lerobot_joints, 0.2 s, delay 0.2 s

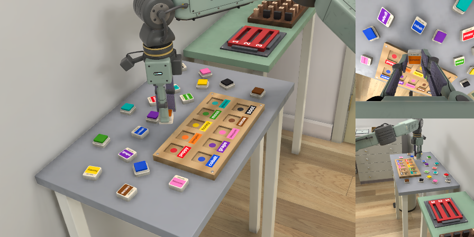R joints 63 110 -90 95 -70 89 27, 734 -123 78, 1 -1 -100, 9 -100 1, 32. Torso joints 579. Camera 540 672 624, 17 -80 -57, -99 -15 -8
{"j1.pos": 63.1, "j2.pos": 110.0, "j3.pos": -89.5, "j4.pos": 95.4, "j5.pos": -70.5, "j6.pos": 88.5, "j7.pos": 27.1, "grip.pos": 27, "t1.pos": 578.8}

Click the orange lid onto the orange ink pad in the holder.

{"j1.pos": 67.4, "j2.pos": 109.5, "j3.pos": -86.6, "j4.pos": 103.7, "j5.pos": -70.4, "j6.pos": 88.5, "j7.pos": 49.8, "grip.pos": 19, "t1.pos": 578.5}
